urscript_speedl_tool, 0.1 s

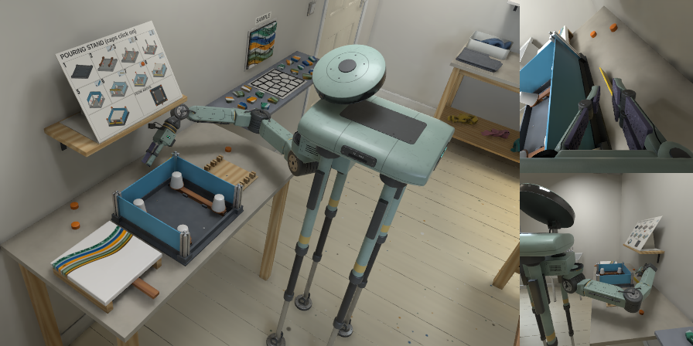R -327 1171 1491, -41 57 -71, -54 48 69, 20. Base. Camera 2085, 7 62 78, 99 -11 0

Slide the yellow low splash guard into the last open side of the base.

speedl(in_tool([-0.001, -0.004, 0.016, -0.05, -0.20, -0.69]), a=5)
rq_move(213)
set_base([0.000, 0.000, 0.00])
